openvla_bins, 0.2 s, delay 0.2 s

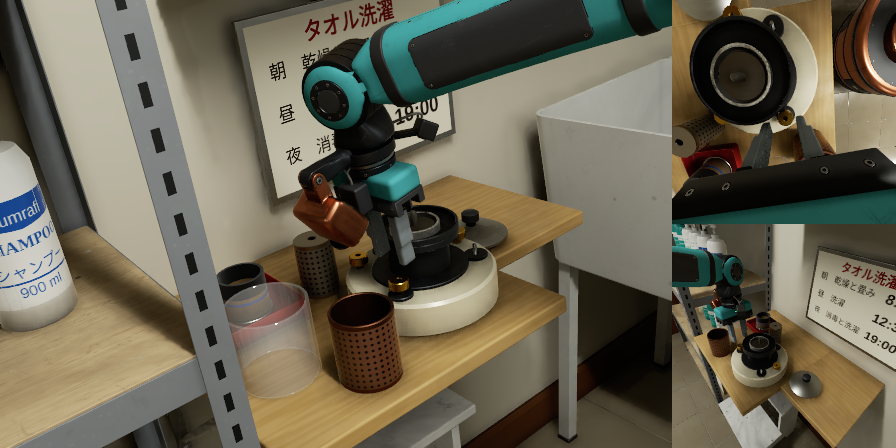R 73 32 899, 26 84 47, 64 21 -74, 34. Camera 518, -16 -90 -40

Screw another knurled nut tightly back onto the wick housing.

145 108 145 120 122 135 78
